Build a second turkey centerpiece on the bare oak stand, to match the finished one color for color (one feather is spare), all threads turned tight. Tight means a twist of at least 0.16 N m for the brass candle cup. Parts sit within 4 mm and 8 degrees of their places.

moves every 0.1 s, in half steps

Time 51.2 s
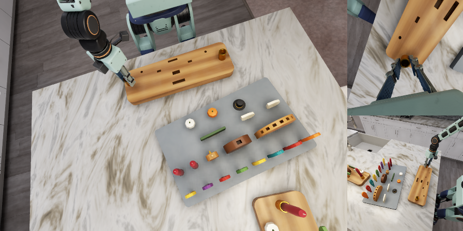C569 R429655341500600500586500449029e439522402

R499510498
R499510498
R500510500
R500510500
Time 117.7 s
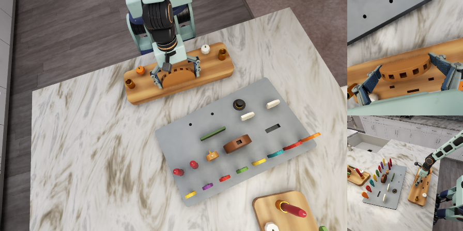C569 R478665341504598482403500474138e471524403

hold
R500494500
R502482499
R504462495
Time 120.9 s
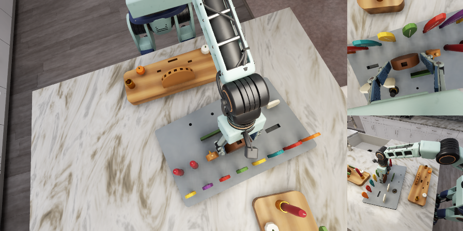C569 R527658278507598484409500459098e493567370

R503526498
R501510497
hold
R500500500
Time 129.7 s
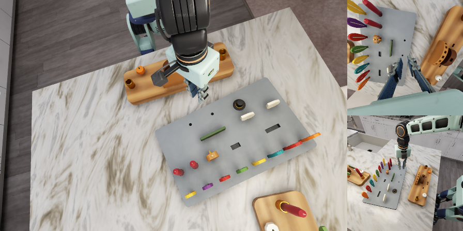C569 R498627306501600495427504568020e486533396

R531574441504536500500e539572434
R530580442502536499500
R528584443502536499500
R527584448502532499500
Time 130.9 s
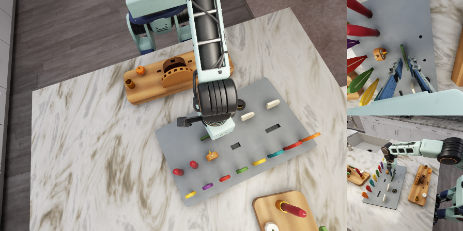C569 R508657288500600499458500591020e495564372

R501518502
R500528500
R501530497499500498500
R499526498
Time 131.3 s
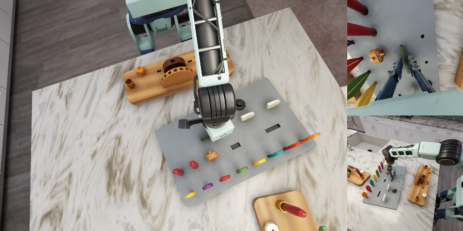C569 R508663288500600499458501591020e495566371

R498518501
R500510500
hold
hold
R498500501500500500480
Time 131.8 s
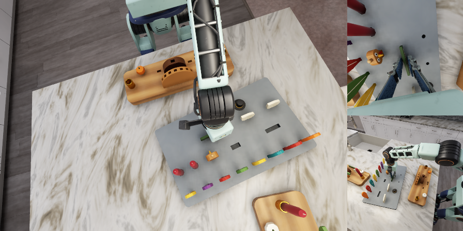C569 R508665288500600499458501591020e496567371

hold
R500500500
hold
hold
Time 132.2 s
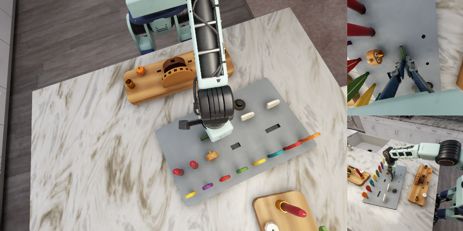C569 R508665288500600499458501591007e496567371

hold
hold
hold
R500492500
R500484500
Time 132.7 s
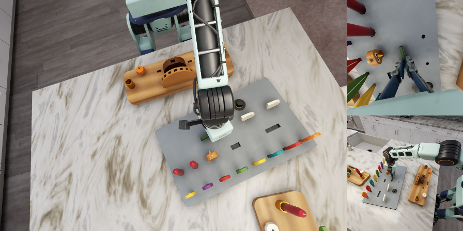C569 R508664288500600499458501591007e495567371

R500476500
R499468503
R494454513500502500500
R488444526
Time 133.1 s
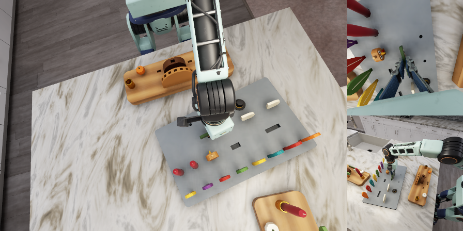C569 R508658289500600499459501591007e495562373

R478438549503504501500
R469438568503504501500
R462442580501504502500
R460446584501506502500e490422575
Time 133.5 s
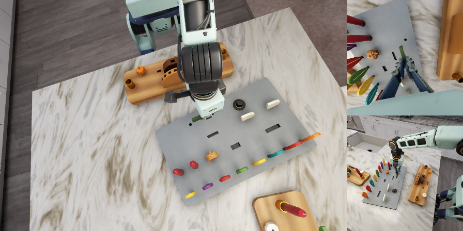C569 R501645302501600498461502592007e493545386

R459452586503506501500e485430575
R459458589503506501500
R457464590504506502500
R457468590504506502500
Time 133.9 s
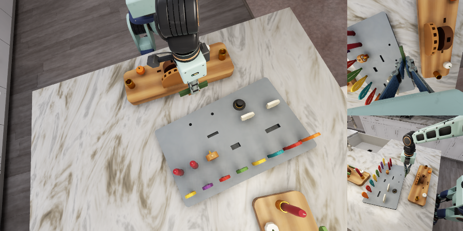C569 R493635321501600499465502594007e488530402

R456474593503506501500
R456480596501506502500
R454488597501506502500
R454494597504506502500
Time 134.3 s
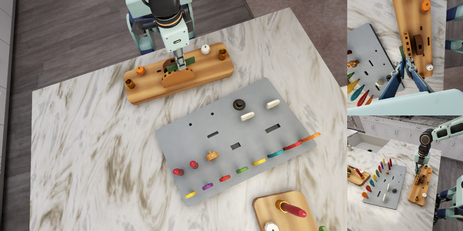C569 R483631342501600498469502595007e475519419

R455508594504508502500
R458524592
R462548580501506502500
R471566563
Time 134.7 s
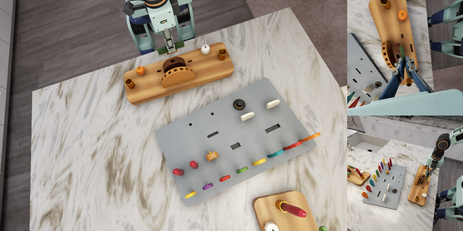C569 R474637361500600499474501596007e460513429

R481576542
R489574523500502500500
R495556510
R498534504
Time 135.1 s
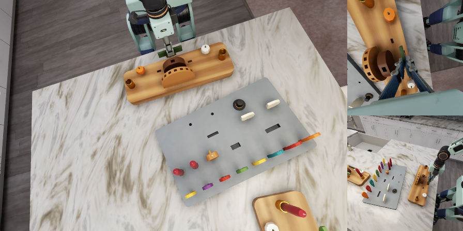C569 R472652367500600500475500597007e467515425

R500516500
hold
R500500500
hold
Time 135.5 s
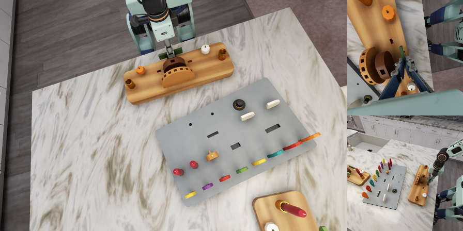C569 R472654367500600499475501597007e469516423

hold
R500504500
R500508500
R502510499
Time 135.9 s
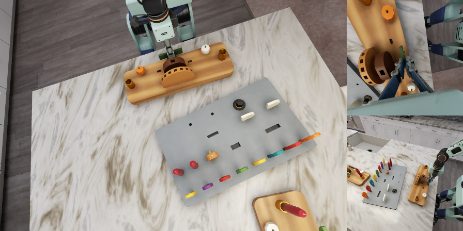C569 R471655367500600500475501597007e470516422

R502510499
R500512500
R500512500
R500510500
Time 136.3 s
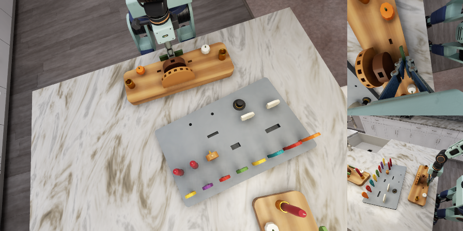C569 R472657367500600500475501597007e472517420

R500510500
R500510500
R500510500
R500514500
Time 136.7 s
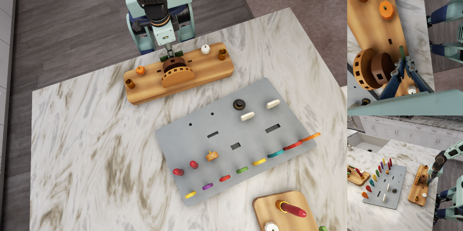C569 R472659367500600499475501597007e473518419

R500516500
R500512500
R500510500e514506492
hold
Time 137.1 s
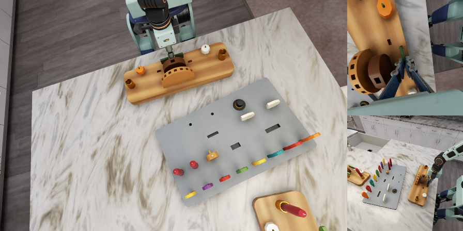C569 R471662367500600499475501597007e475519416

hold
hold
R500500500
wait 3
R500500500500500500511
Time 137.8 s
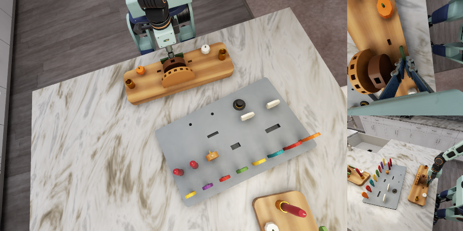C569 R472662367500600499475501597007e476519417

hold
hold
hold
R500494500
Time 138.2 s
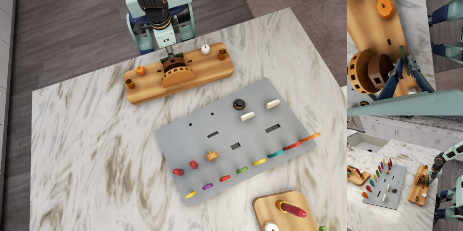C569 R472662367500600499475501597018e476519417

R500480500
R502460499
R505434497
R512416493
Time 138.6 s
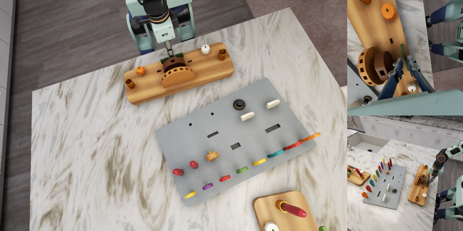C569 R472653367501600499475501597018e469516424

R523406488503498501500
R537412477503498501503
R558426464501498502500
R576450455500496500500
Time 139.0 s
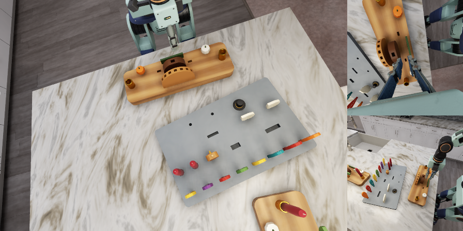C569 R480634362501600500474501597021e460513431

R589474447500494500500
R593492445502494499500
R594504446502494499500
R595508444500494500500
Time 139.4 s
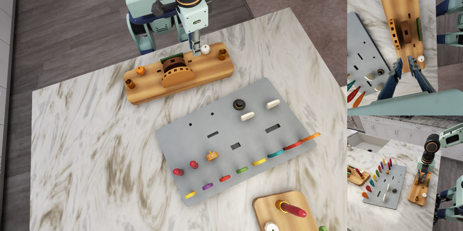C569 R499631350500600500470500595021e477518424

R595512444499494498500
R595514444
R593516445499496498500
R591518446499494498500
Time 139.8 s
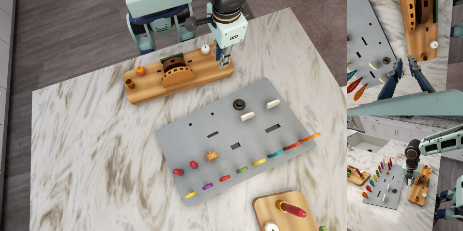C569 R519633338500600501467499594021e494528414

R593522445499494498500
R591522446497494499500
R589522447
R591524446498496497500
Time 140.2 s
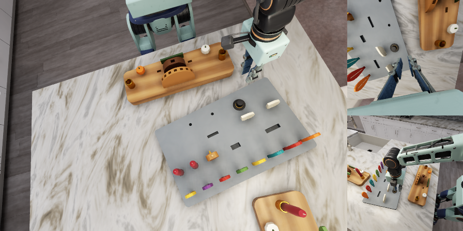C569 R539638327499600500463499593021e506542403

R590530444498494497500
R585534447499494498500
R576536455499496498500
R558536464
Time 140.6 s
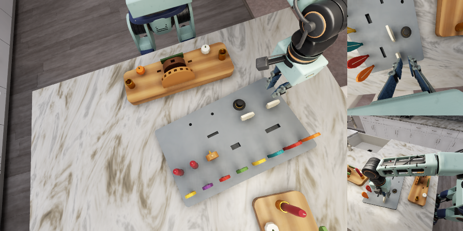C569 R557645316499600501459499591021e513561390

R536532478498498497500
R517524489
R505510497
R501502497
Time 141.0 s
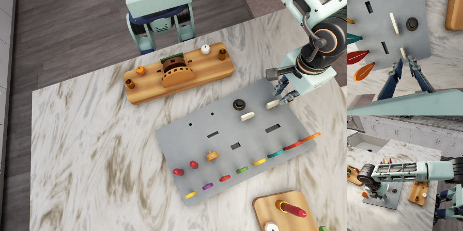C569 R562650313500600500458500591021e514569386

hold
hold
R500512500
R502526499
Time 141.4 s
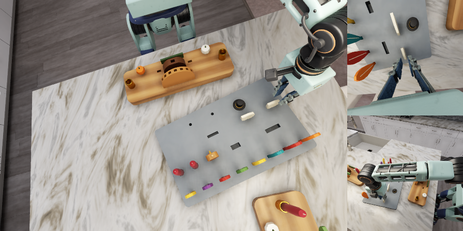C569 R562651313501600499458501591021e514569386

R502542499
R501548497
R499542498
R500530500
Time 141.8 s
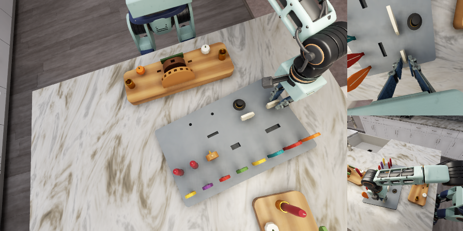C569 R562660313500600500458500591021e515573385

R500514500
R500504500
R500500500
R500500500500500500479
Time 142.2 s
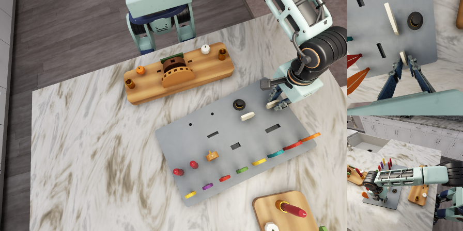C569 R562662313500600500458500591021e515574385

hold
hold
hold
hold
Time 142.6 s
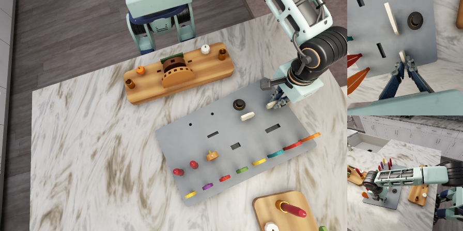C569 R562662313500600500458500591007e515574385

hold
hold
hold
R500492500e505500508
R500484500e504496510
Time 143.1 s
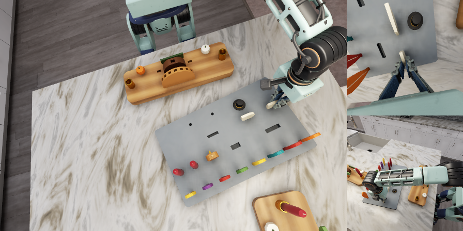C569 R562661313500600500458500591007e516574386

R501476502e500492504
R498470501498498501500e498484504
R492468505498490501500
R482470513500480500500
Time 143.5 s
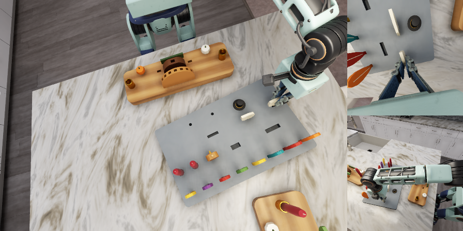C569 R561655313500600499455501589007e516570387

R474474519500470500500
R469480522501464502500
R470486523501464502500
R470488523501462502500
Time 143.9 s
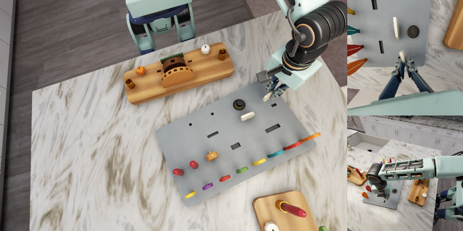C569 R555651318500600499435501576007e513559392

R467490523501462502500
R467490523500462500500
R467492523502462499500
R467492523501462502500
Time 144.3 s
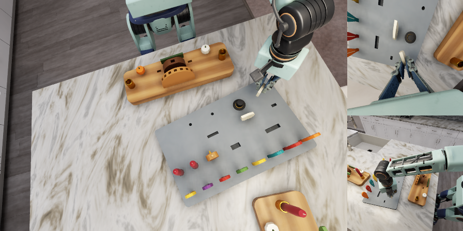C569 R548649323501600499416501554007e509550396

R467494523501462502500
R467494523500462500500
R467494523500462500500
R469494522501464502500
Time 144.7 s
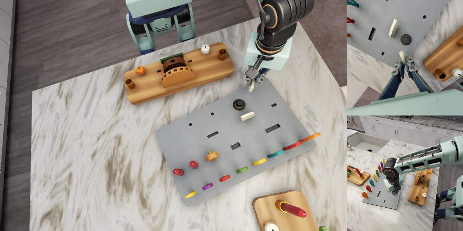C569 R541648328501600499404501528007e503542399

R470496523501464502500
R467496523501462502500
R467496523500462500500
R469496522502464499500
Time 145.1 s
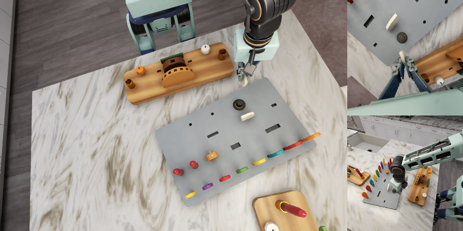C569 R534647332500600499400500500007e497536402

R467496523501462502500
R467496523501462502500
R467498523500462500500
R470498523500462500500
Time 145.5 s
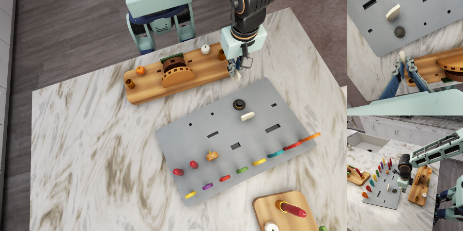C569 R527646337500600499404500471007e491531404

R469496522501462502500e479482515
R467496523501464502500
R468498524502464499500
R467498523502462499500
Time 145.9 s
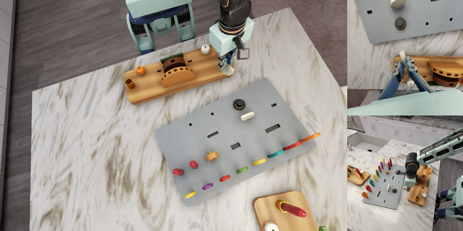C569 R520646342501600499416500446007e485527407

R467498523501462502500
R469498522501462502500
R467498523501462502500
R467498523500462500500
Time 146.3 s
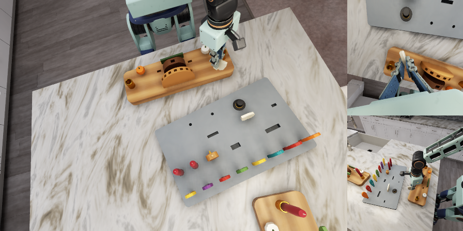C569 R513645347500600500435500424007e480523409

R468500524500462500500
R470500523500462500500
R469500522500462500500
R467500523500464500500
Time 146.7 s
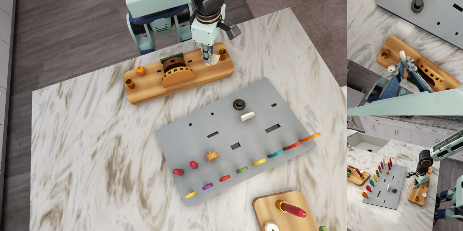C569 R506645352500600499459499409007e474520412

R467500523501462502500
R467502523501462502500
R467504523500462500500
R468504524500462500500
